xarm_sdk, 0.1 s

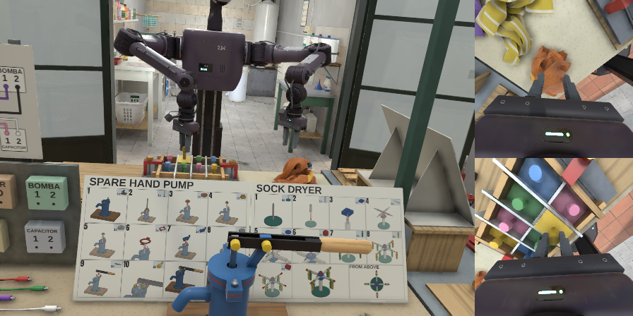R 429 -108 134, 0 0 -100, -71 -70 0, 21. L 485 323 195, 0 0 -100, -77 -64 0, 38. Base. Camera 1979 -73 664, -93 11 -34, 9 99 8
right.set_servo_cartesian([429.4, -107.6, 134.1, 179.9, -0.1, -45.2])
right.set_gripper_position(159)
left.set_servo_cartesian([485.0, 323.3, 194.7, -180.0, -0.1, -50.5])
left.set_gripper_position(294)
base.move(0.0, 0.0, 0.0)

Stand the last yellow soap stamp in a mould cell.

right.set_servo_cartesian([429.3, -107.6, 126.6, 179.9, -0.1, -45.2])
right.set_gripper_position(3)
left.set_servo_cartesian([484.6, 323.4, 194.9, -180.0, 0.0, -50.5])
base.move(0.1, -0.1, 0.0)
